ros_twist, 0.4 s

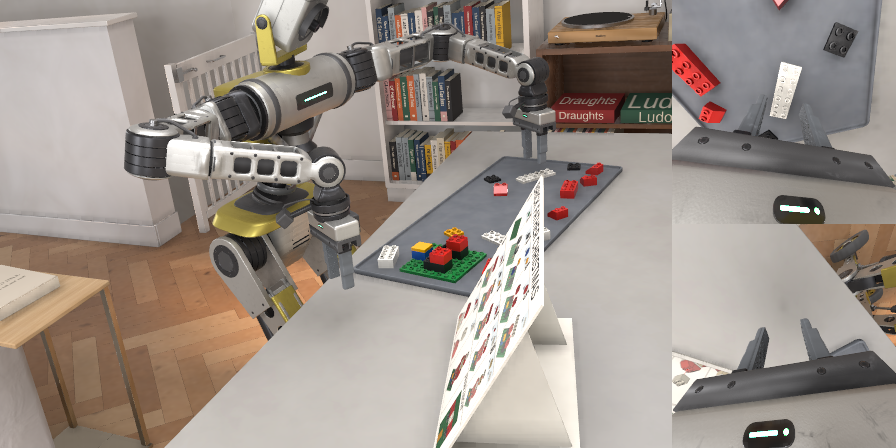R 371 -285 82, 0 0 -100, -92 40 0, 46. L 381 468 63, 0 -1 -100, -88 47 0, 46. Base. Camera 1234 -1235 717, -62 69 -38, 77 62 -13

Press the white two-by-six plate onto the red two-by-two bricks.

right_twist: {linear: {x: 0.000, y: 0.000, z: 0.000}, angular: {x: 0.00, y: 0.00, z: 0.00}}
right_gripper: {position: 0.046}
left_twist: {linear: {x: -0.002, y: 0.002, z: -0.019}, angular: {x: 0.02, y: -0.01, z: -0.01}}
left_gripper: {position: 0.046}
cmd_vel: {linear: {x: 0.000, y: 0.000}, angular: {z: 0.000}}
